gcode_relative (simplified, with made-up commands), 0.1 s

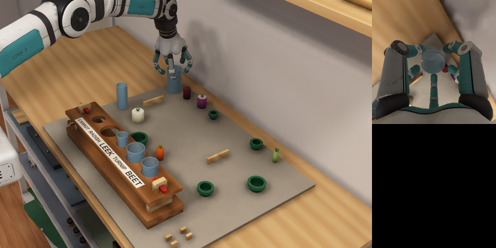R 826 273 958, 26 9 -96, -1 -100 -10, 70, tips 0 -43 147, 41 -14 147, 25 35 146, -25 35 147, -41 -13 147. Base. Camera 3 -905 1729, 49 65 -58, 82 -58 4

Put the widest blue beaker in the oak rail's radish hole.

G91 G1 X-0.2 Y0.5 Z-3.7 A0.0 B0.0 C0.0 S61.1
M100 (thumb) 0.0 1.1 0.0
M100 (middle) -0.7 -1.0 0.0
M100 (ring) 0.7 -0.9 0.0
M100 (little) 1.2 0.3 0.0
